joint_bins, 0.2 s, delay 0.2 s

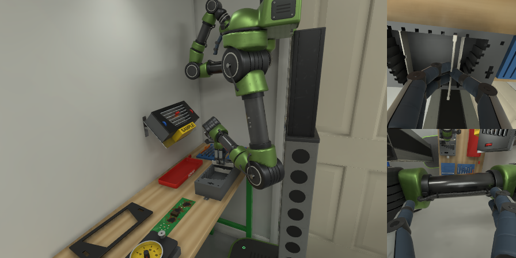R joints 2 80 130 1 111 -1, 253 -229 1514, 0 0 -100, 100 0 0, 126, tips 0 -75 146, 12 74 147, -12 74 147. L joints -39 -22 132 36 -87 129, 241 -4 953, -5 -4 -100, -11 -99 4, 0, tips 0 7 145, 12 -7 147, -12 -7 146. Torso joints 708. Base. Camera -54 969 1471, 40 -86 -31, -92 -40 -7

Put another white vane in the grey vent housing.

128 128 128 128 128 128 255 128 128 128 128 128 128 128 128 128 128 128 127 127 129 128 1 128 128 128 128 128 128 128 128 128 128 128 128 128
